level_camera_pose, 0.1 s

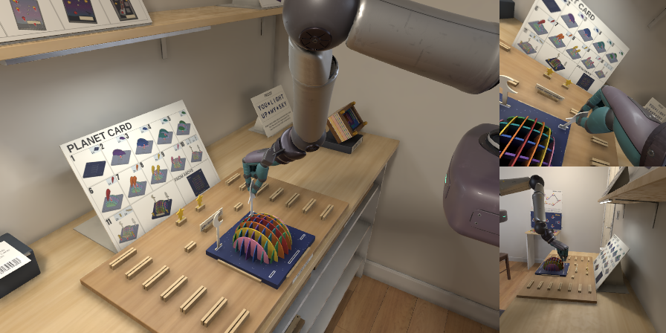R 15 505 813, -11 99 8, -76 -13 64, 0, tips 15 41 125, 16 54 126, 7 44 64, -10 42 58, -22 41 52. Base. Camera 632, 1 48 88, 100 -1 0
R504626453489599508424487564000t500500500i500500500m500500500r500500500l500500500 B500500500

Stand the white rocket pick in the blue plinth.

R504628453t501508498i501492497r500499501
